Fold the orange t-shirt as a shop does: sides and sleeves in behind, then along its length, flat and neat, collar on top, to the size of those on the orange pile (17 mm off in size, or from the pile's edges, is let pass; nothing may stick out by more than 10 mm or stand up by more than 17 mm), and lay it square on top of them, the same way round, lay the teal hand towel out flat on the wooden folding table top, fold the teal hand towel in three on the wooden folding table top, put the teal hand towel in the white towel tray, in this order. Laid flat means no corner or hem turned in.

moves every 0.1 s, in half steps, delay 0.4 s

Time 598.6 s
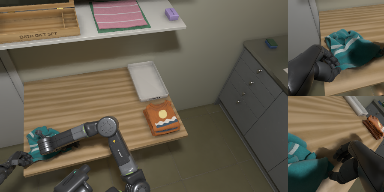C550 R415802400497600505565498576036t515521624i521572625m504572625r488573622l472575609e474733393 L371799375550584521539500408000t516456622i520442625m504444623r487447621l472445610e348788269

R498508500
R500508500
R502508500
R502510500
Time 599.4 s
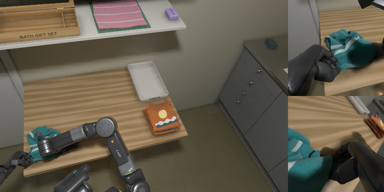C550 R413806400497600505565498576035t515522624i521572625m504572625r488573622l472575609e472735394 L371799375550584521539500408000t516456622i520442625m504444623r487447621l472445610e348788269

R504498499
hold
hold
R502502502t501500500
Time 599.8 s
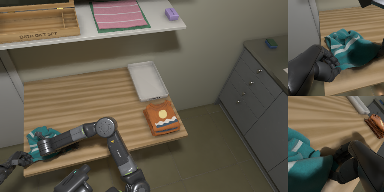C550 R413806400497600504565499576035t514522624i521572625m504572625r488573622l472575609e472735394 L371800375550584521539500408000t516456622i520442625m504444623r487447621l472445610e348788269

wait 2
R502504500r500497500l500497500
Rt501507499i500497500m500498500r500494500l500494500
Rt500501500i500501500m500500501r500498500l500498500
Rt501508499i500497500m500498500r500497500l500497500
R504504501t501515497i500493499m500496499r500498500l500498500
Rt501516496i500491498m500495498
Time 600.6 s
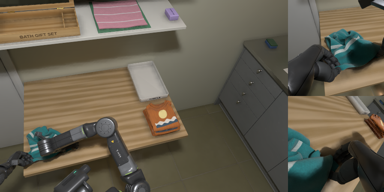C550 R413806400497600505565499576035t515522624i521572625m504572625r488572622l472574609e472735394 L371799375550584521539500408000t516456622i520442625m504444623r487447621l472445610e348788269

Rt501514496i500492498m500495498r500497500l500497500
R502502500t500505499i500496499m500496499r500496500l500496500
R502502500t500497502i500500501m500499501
Rt499493503i500502501
